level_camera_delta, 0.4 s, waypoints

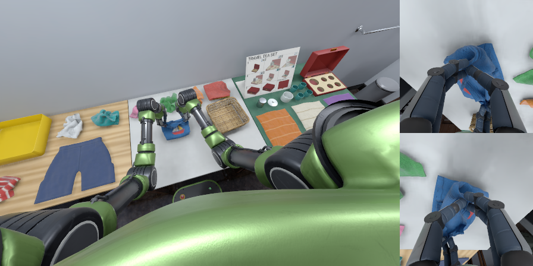R -101 782 484, 5 98 -17, 70 -16 -69, 0, tips 0 -8 145, 12 4 147, -12 5 147. L -235 782 445, 4 98 -17, 25 15 96, 0, tips 0 8 145, 12 -4 146, -12 -5 147. Base. Camera 1658, 0 90 44, 100 0 0

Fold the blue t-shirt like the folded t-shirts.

R493543519492507496500t500528483i500476486m500478487 L493543520491493499500t500473483i500522488m500522488
